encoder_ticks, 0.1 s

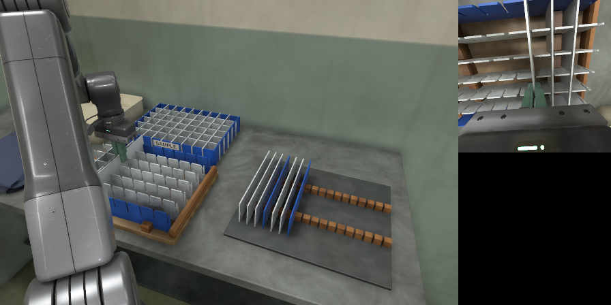R joints -42 48 76 0 55 42, 521 324 99, 1 0 -100, 0 100 0, 2. Torso joints 485. Base. Camera -76 -238 630, 78 29 -56, 35 -94 0
1572,2597,2916,2046,2673,2524,2,485,0,0,2048

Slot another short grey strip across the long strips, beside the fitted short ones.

1572,2616,2920,2047,2652,2524,0,485,0,0,2048
